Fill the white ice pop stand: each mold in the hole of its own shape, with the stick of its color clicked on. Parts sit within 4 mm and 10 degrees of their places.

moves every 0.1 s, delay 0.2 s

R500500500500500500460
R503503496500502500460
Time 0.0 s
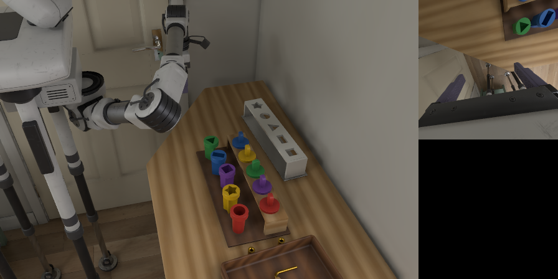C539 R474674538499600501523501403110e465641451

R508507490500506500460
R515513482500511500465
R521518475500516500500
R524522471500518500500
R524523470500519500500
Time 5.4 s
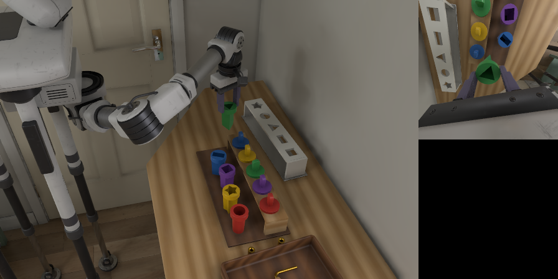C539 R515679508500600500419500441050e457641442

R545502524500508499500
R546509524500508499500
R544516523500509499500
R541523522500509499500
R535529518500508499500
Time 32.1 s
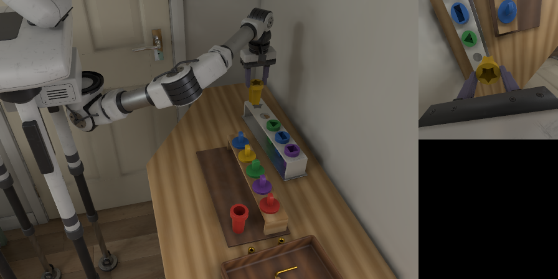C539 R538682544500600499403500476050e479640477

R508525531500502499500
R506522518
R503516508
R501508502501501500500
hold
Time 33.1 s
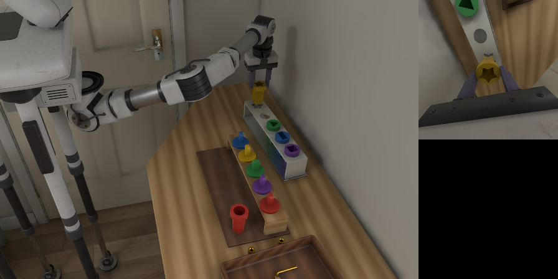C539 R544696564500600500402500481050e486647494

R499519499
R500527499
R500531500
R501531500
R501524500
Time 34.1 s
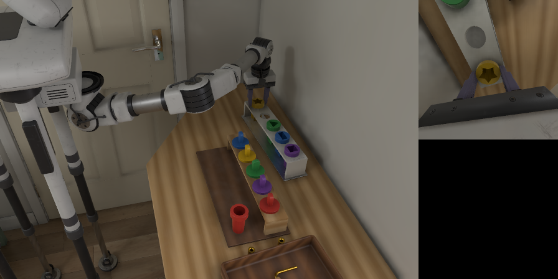C539 R544715564500600500402500481050e488656491

hold
R500500500500500500518
hold
hold
hold
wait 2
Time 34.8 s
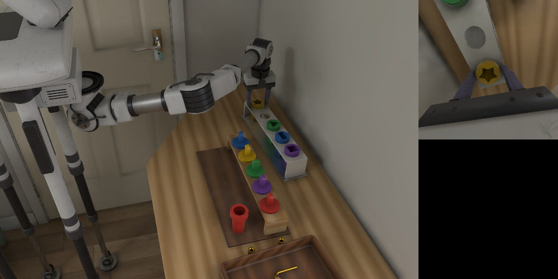C539 R544716564500600500402500481067e489656491

R500498500
R499489500
R499477497
R497468484
R494465469
R492471457
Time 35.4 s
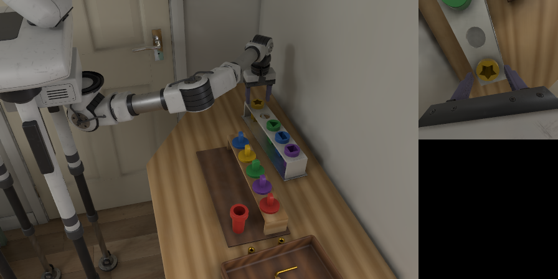C539 R543713564500600500402500480068e488654491

R490478451
R490485448
R490489446
R490491446
R490493445
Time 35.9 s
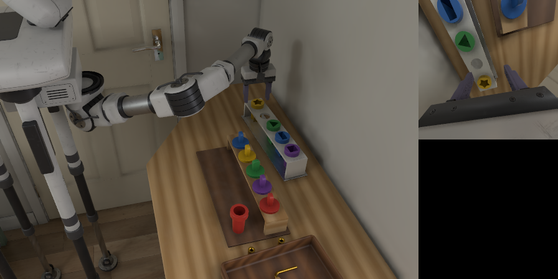C539 R539697541501600500402501481068e480646471

R490495445
R490497446499500500500
R490498446
R490499445e471497470
R489500445e471499472
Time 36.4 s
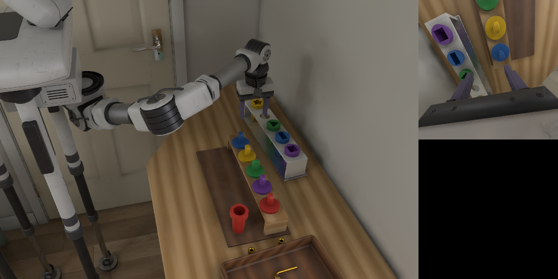C539 R534693511501600500402501481068e466644450

R489501445
R490502445
R491502445
R490504446
R490506446
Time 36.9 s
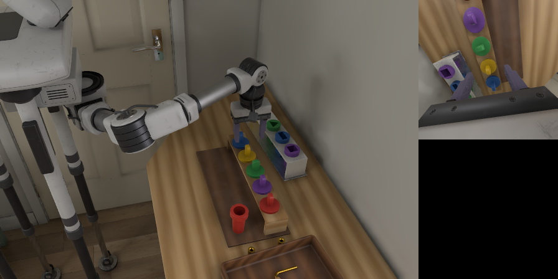C539 R528693481501600500402501481068e450645434

R490507445
R490509445
R490512447
R491516449
R492520456
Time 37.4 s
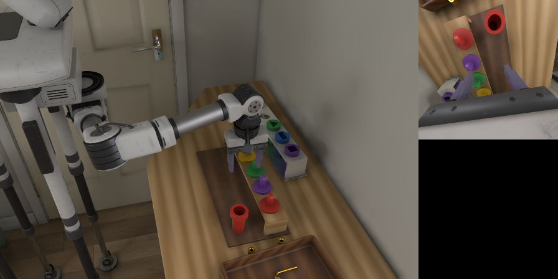C539 R522697451501600500402501480068e435650424

R494523465
R497521479
R498517491
R499509498
R500503500
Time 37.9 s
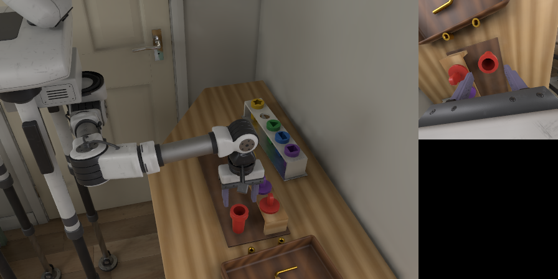C539 R518706431501600500402501481068e428657419

hold
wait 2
R500510500
R501518499
R501517499500500501500
R500510500
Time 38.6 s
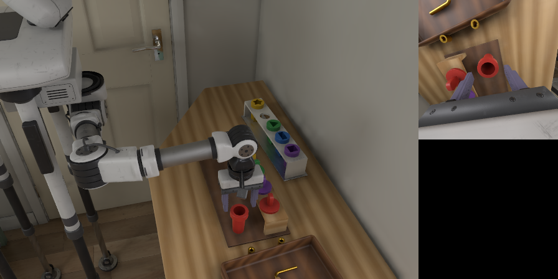C539 R518711430501600500402501480068e427659419

R500505501
hold
R500500500
hold
R500500500500500500476
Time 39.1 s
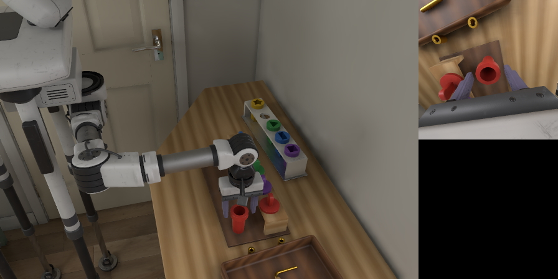C539 R518716430500600500402500480068e428661418

R500500500
hold
hold
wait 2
R500498500
R500489500500500500493
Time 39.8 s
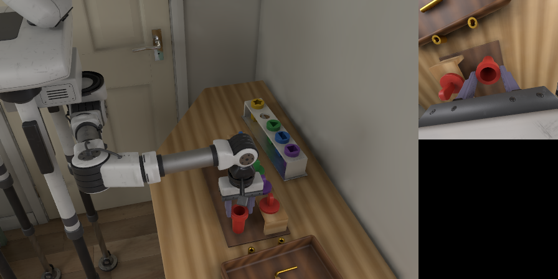C539 R518716430500600500402500480050e428661418

R500477500500500500504
R500463501
R500453503
R502450511500499500500
R505453521
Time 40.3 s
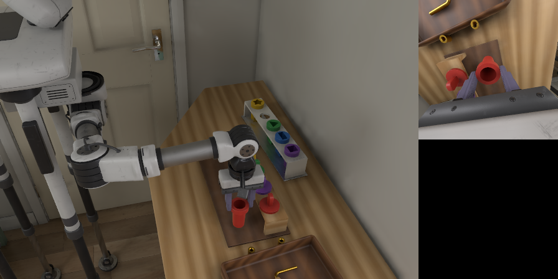C539 R518710430500600500402500480050e428657419

R508460531500499500500
R510467539500499500500
R511473544
R512478547500499500500
R513483549
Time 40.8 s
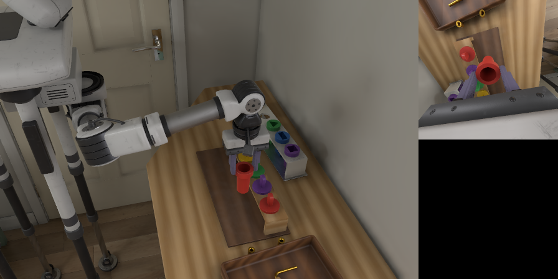C539 R521683443500600500402500479050e434645426

R513486550500499500500
R513489550
R513491551e523489523
R513494551501499500500
R513496551
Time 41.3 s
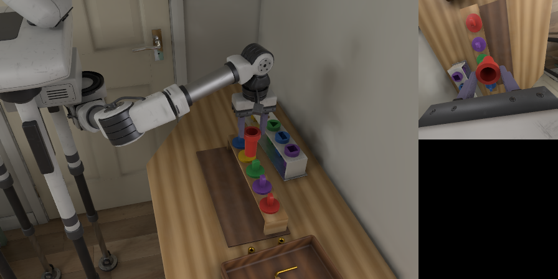C539 R528674469500600499403500478050e447638436

R513498551
R514500552500499499500
R514503552
R513504551500499500500
R513507550
